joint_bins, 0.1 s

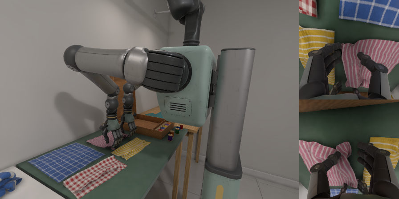R joints 102 29 -126 109 -58 0 -15, 475 -159 34, 0 0 -100, -100 -2 0, 42, tips 0 -31 145, 23 29 146, 0 29 147, -23 29 146. L joints 99 6 -121 97 -59 5 2, 469 0 33, 0 0 -100, 100 2 0, 42, tips 0 31 145, 23 -29 146, 0 -29 146, -23 -29 147. Torso joints 734. Base. Camera -90 622 437, 45 -88 -16, -88 -47 5

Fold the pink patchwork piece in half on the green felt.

131 128 130 127 126 132 127 85 128 128 128 128 128 128 128 128 128 128 128 128 132 128 128 127 128 133 127 86 128 128 128 128 128 128 128 128 128 128 128 128 128 128 128 128
